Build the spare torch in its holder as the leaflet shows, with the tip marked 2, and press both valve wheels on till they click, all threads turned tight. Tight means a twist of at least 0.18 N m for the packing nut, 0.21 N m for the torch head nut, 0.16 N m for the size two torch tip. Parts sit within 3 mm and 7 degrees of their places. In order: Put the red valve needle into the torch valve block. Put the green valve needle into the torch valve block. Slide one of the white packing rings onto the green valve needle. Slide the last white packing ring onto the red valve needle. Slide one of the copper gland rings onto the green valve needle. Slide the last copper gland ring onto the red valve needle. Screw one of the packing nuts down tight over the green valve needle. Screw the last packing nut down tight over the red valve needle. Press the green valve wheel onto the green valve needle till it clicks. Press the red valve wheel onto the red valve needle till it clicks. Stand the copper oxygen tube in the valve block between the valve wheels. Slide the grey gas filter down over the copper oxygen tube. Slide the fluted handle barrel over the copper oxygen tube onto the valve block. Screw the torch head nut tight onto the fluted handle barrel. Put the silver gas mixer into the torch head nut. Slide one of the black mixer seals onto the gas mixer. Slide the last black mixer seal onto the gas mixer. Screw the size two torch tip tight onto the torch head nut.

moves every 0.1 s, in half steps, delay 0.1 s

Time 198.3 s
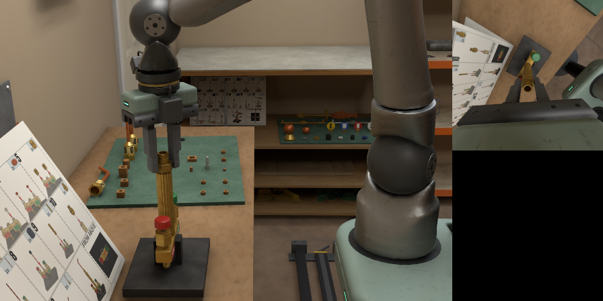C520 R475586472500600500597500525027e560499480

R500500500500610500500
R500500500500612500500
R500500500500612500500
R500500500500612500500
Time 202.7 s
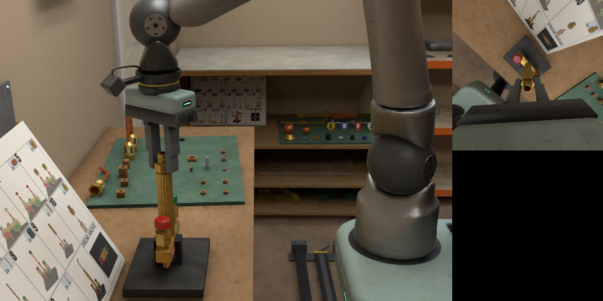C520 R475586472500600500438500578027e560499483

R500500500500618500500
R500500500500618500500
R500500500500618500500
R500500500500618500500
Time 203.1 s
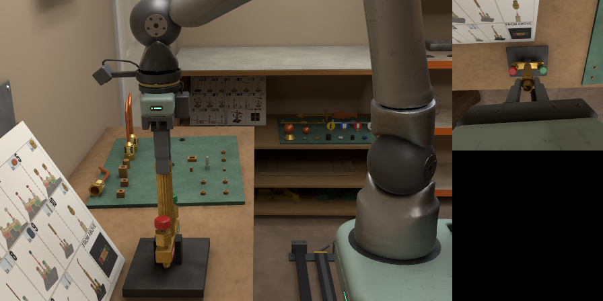C520 R475586472500600500523500597027e560499482

R500500500500616500500
R500500500500616500500
R500500500500618500500e500500487
R500500500500618500500
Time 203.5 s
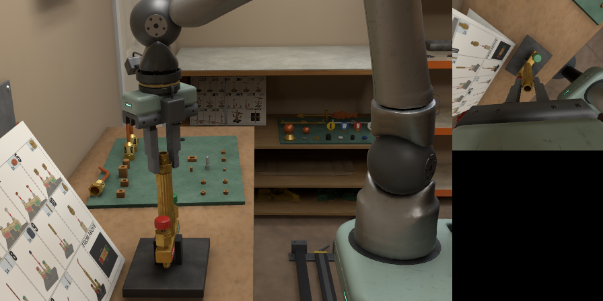C520 R475586472500600500594500533027e560499481

R500500500500618500500
R500500500500618500500
R500500500500618500500
R500500500500618500500
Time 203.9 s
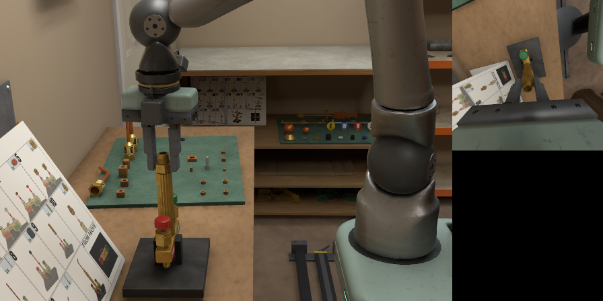C520 R475586472500600500584500446027e560499479

R500500500500616500500
R500500500500608500500e502502486
R500500500500568500500
R500500500500524500500
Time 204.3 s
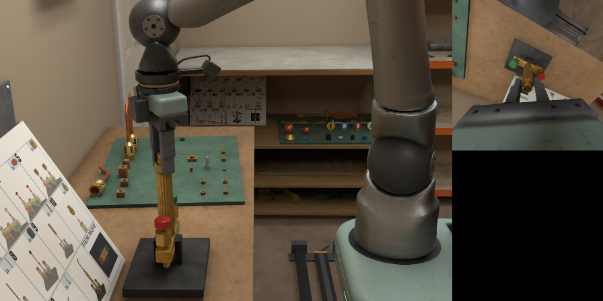C520 R475586472500600500538500407027e560499477

hold
hold
R500500500500450500510
R500500500500400500509
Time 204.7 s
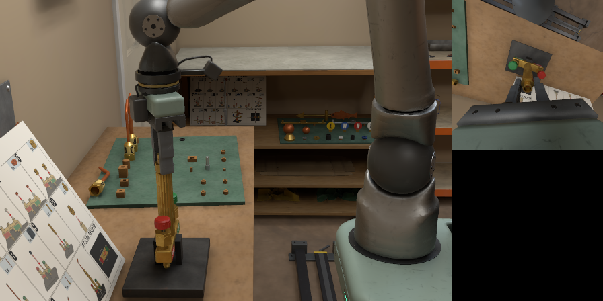C520 R475586472500600500550500413029e560499478

R500500500500384500500
R500500500500384500500
R500500500500382500500
R500500500499382498500
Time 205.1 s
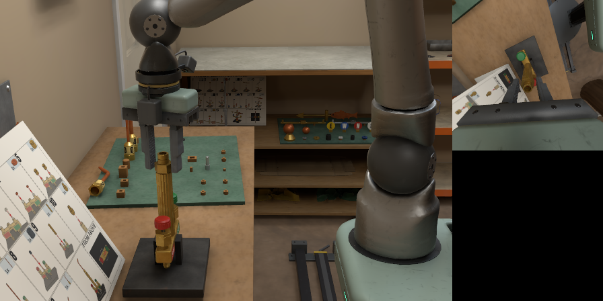C520 R475586472500600500600500495036e560499480

R500500500499382498500
R500500500500382500500
R500500500500382500500
R500500500500382500500
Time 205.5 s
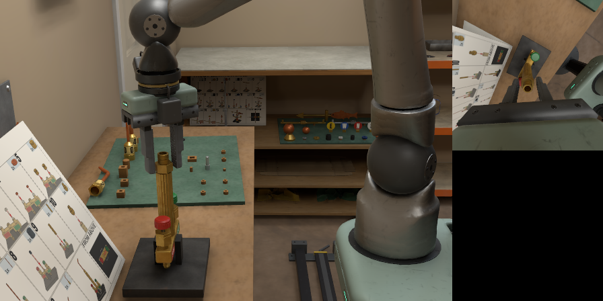C520 R475586472500600500566500575036e560499482

R500500500500382500500
R500500500500382500500
R500500500500384500500
R500500500500384500500
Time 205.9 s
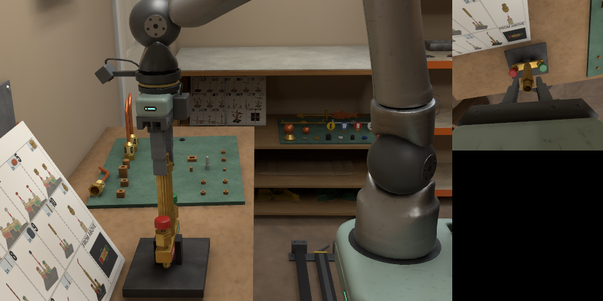C520 R474586472500600500493500600036e560499483

R500500500500382500500e500500497
R500500500500382500500
R499500498500382500500
R500500500500382500500
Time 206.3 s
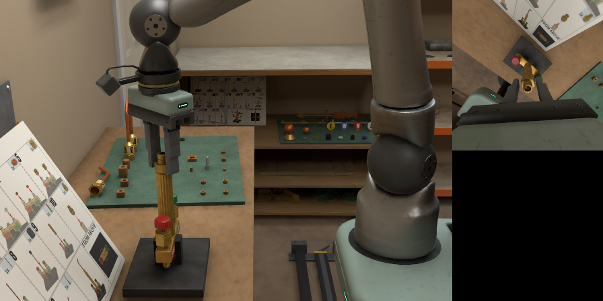C520 R474586472500600500418500557036e560499483

R500500500500384500500
R500500500500382500500
R500500500500382500500
R500500500500382500500
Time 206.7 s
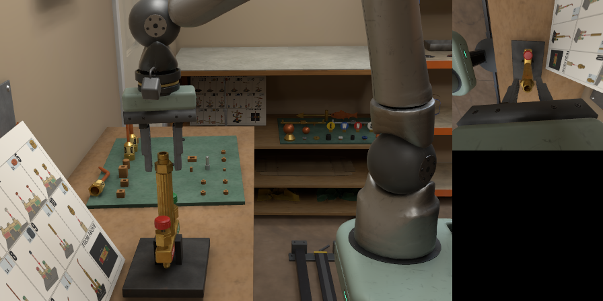C520 R475586472500600500408500460036e559498484

R500500500500384500500
R500500500500400500464
R500500500500482500500
R500500500498570501500
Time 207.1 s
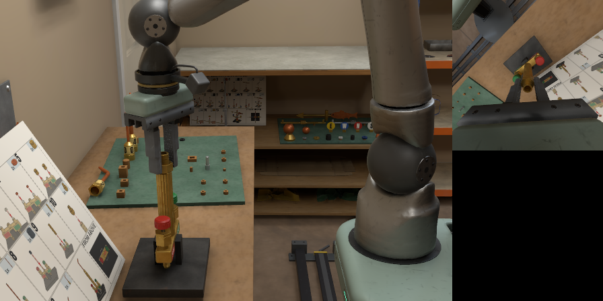C520 R475586472501600500435500424027e559498484

R500500500500610500500
R500500500500618500500
R500500500500618500500e502500490
R500500500500618500500
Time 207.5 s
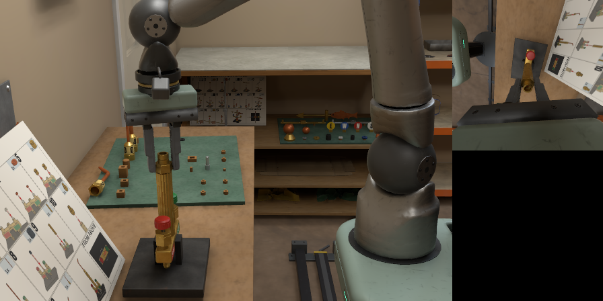C520 R475586472500600500400500500027e559498483

R500500500500618500500
R500500500500616500500
R500500500500618500500
R500500500500618500500
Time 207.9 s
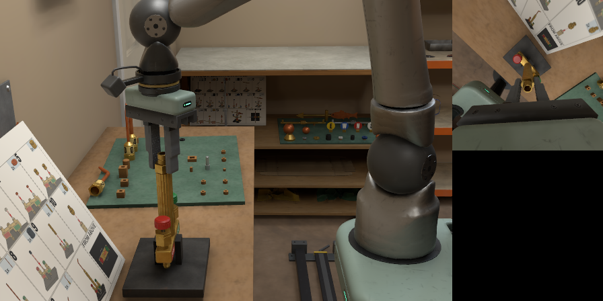C520 R475586472500600500447500585027e560498483

R500500500500618500500
R500500500500618500500
R500500500500616500500
R500500500500616500500
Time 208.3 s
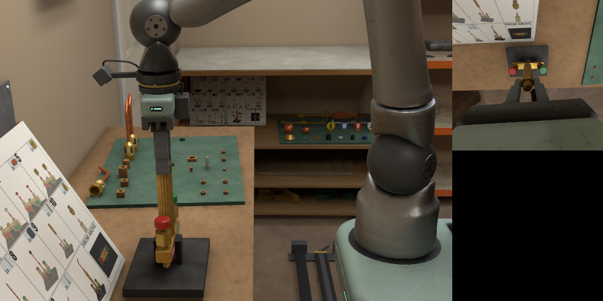C520 R475586472500600500533500594027e560498482

R500500500500618500500e500502487
R500500500500618500500
R500500500500618500500
R500500500500618500500
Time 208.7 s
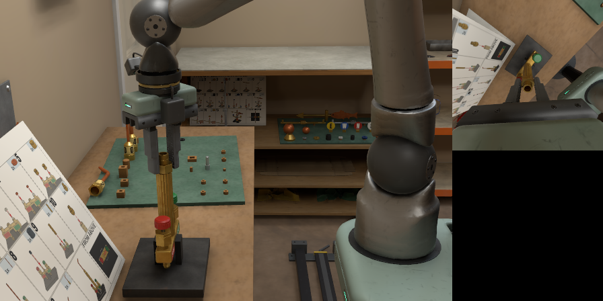C520 R475586472500600500590500543027e560499480

R500500500500616500500
R500500500500616500500
R500500500500618500500
R500500500500618500500
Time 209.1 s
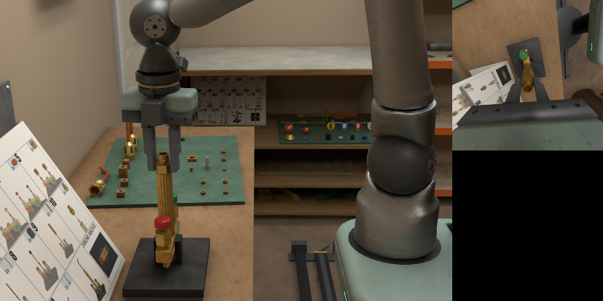C520 R475586472500600500585500447027e560499479

R500500500500618500500
R500500500500610500500e502502486
R500500500500568500500
hold
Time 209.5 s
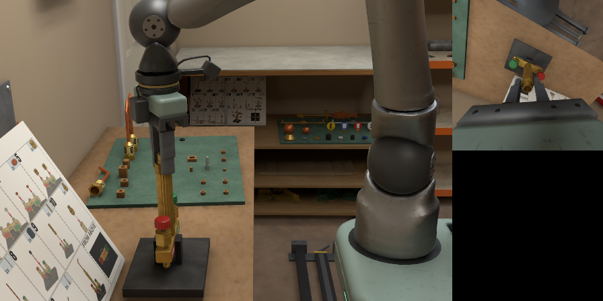C520 R475586472500600500537500407027e560499477

hold
R500500500500500500500
R500500500500492500510
R500500500500450500509
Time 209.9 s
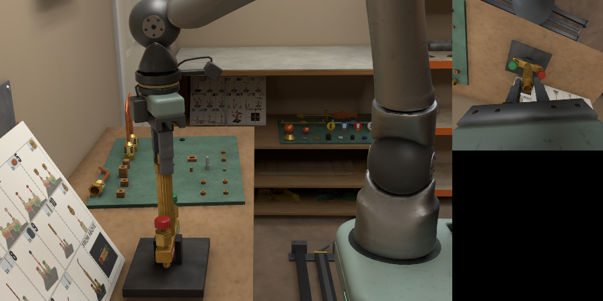C520 R475586472500600500543500410027e560499477

R500500500500406500500
R500500500500386500500
R500500500500384500500
R500500500500384500500
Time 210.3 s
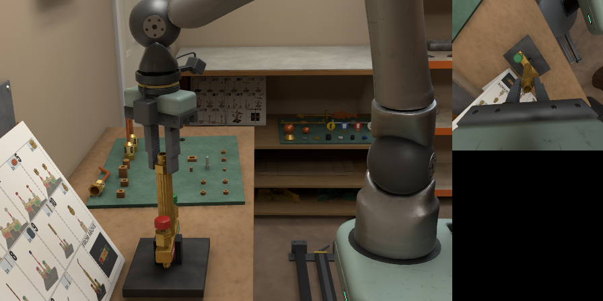C520 R475586472500600500596500473036e560499480

R500500500500382500500
R500500500500382500500
R500500500500382500500
R500500500499382498500
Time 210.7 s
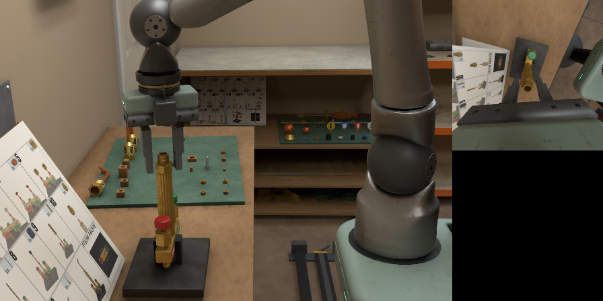C520 R475586472500600500587500549036e560499481

R500500500500384500500
R500500500500382500500
R500500500500382500500
R498500501500384500500
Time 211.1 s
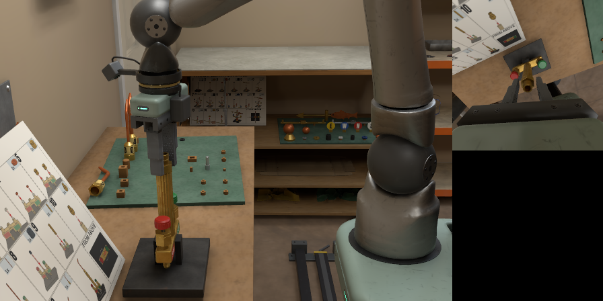C520 R474586472500600500504500600036e560499483

R500500500500382500500
R500500500500382500500e499500496
R500500500500384500500
R502500499500384500500
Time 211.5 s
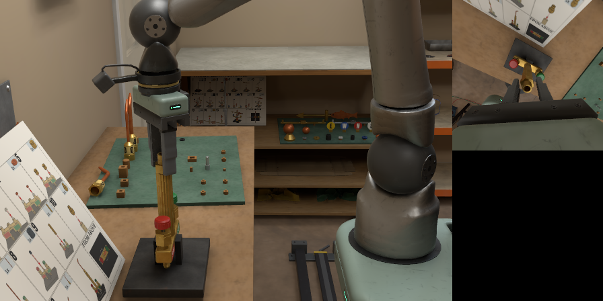C520 R475586472500600500425500566036e560499483

R498500501501382502500
R498500501501382502500
R500500500500382500500
R502500499500382500500
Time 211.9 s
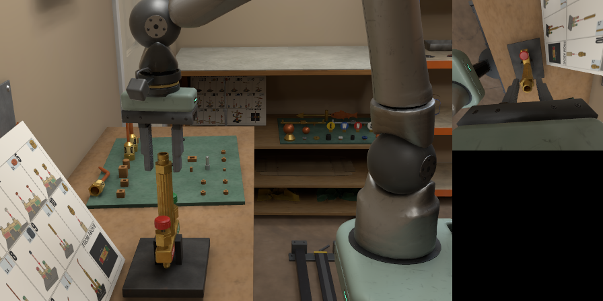C520 R474586472500600500402500482036e559498484

R500500500500382500500
R500500500500382500500
R500500500500398500464
R500500500500480500500
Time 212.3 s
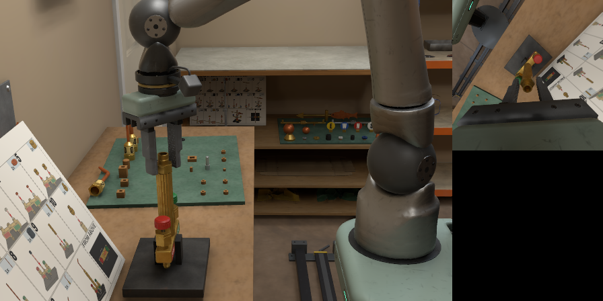C520 R475586472500600500440500420028e559498484

R500500500500568500500
R500500500500606500500
R500500500500614500500
R500500500500614500500
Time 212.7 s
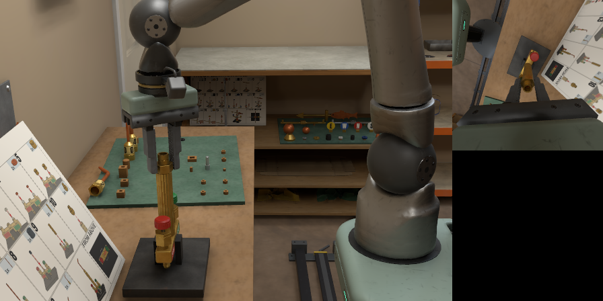C520 R475586472500600500403500475027e559498484

R500500500500612500500e502502490
R500500500500612500500
R500500500500612500500
R500500500500614500500
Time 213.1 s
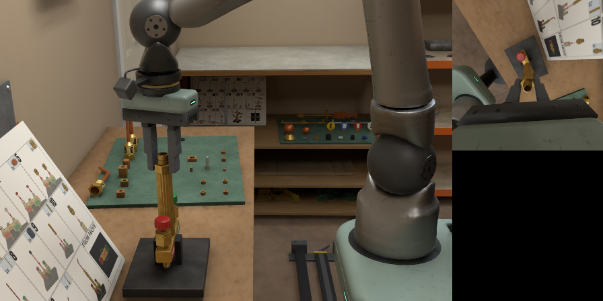C520 R475586472500600500424500565027e560499483

R500500500500614500500
R500500500500614500500
R500500500500612500500
R500500500500612500500
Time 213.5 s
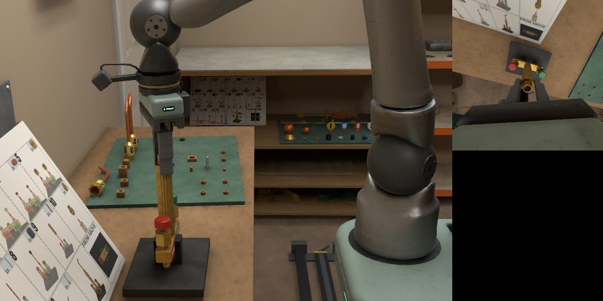C520 R475587472500600500500500600027e560499482

R500500500500612500500
R500500500500614500500
R500500500500614500500e500500487
R500500500500614500500
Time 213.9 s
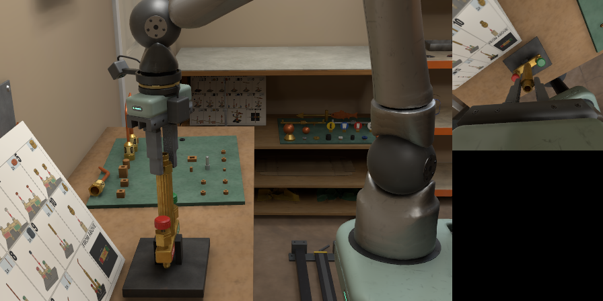C520 R475587472500600500569500572027e560499481

R500500500500612500500
R500500500500612500500
R500500500500606500500
R500500500500566500500
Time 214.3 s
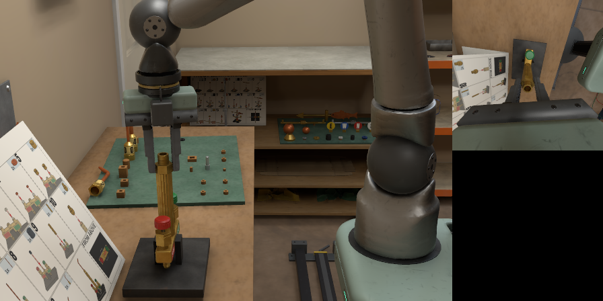C520 R475587472500600500600500491027e560499480

hold
hold
R500500500500500500500
R500500500500506500500
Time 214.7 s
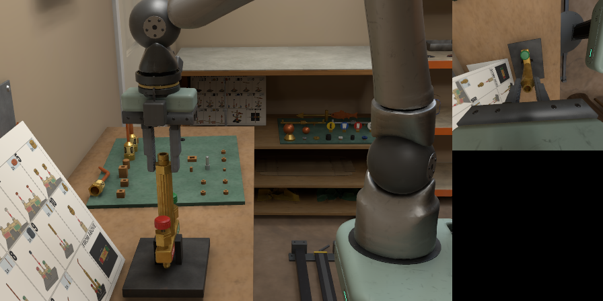C520 R475587472500600500599500487027e560499480

R500500500500534500500
R500500500500562500500
R500500500500576500500
R500500500500572500500
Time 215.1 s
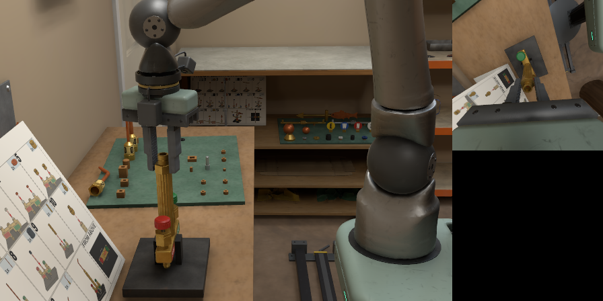C520 R475587472500600500586500449027e560499479

R500500500500544500500
R500500500500516500500
hold
R500500500500504500500
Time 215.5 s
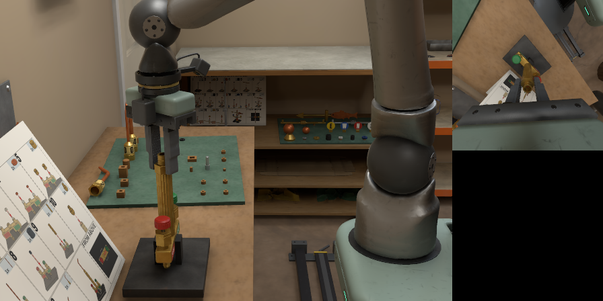C520 R475587472500600500575500434027e560499479

hold
R500500500500504500511
hold
hold
hold
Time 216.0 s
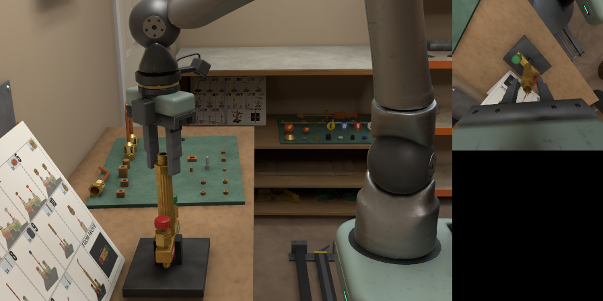C520 R475587472500600500574500433038e560499479

hold
hold
R500480500
R499458506
R497450528500496500500
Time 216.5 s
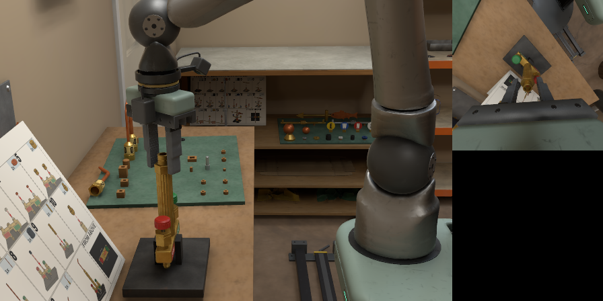C520 R474583472500600500574500433038e561498480

R494454556500492500500
R489472588500484500500
R485490612500478500482
R484500623500474500500e474506493
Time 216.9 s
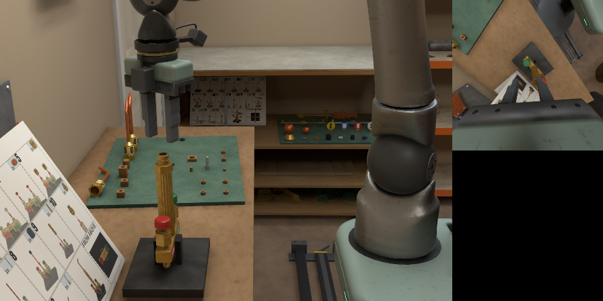C520 R472576491500600500581500442021e561498484

R485500625500470500500
R484500623503466500500
R486502627503464500500
R495500625500462500500
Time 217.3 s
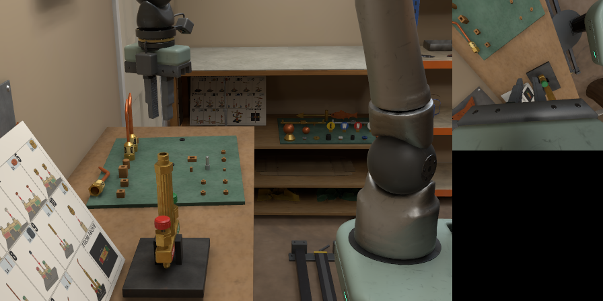C520 R470576515500600500592500460020e551501483

R504500623500460500500
R516500623501460502500
R528500618501460502500
R538500618500460500500
